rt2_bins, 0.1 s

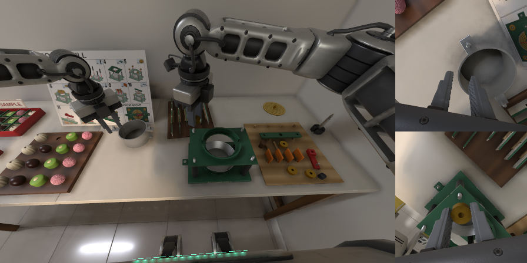R 407 -14 1023, 0 -1 -100, 85 -53 0, 28. L 452 273 954, 1 0 -100, 67 -74 0, 25. Base. Camera 118 -4 1294, 66 -4 -75, -6 -100 0

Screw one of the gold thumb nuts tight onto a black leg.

0 128 129 123 128 127 129 255 128 128 128 128 128 128 197 128 128 128
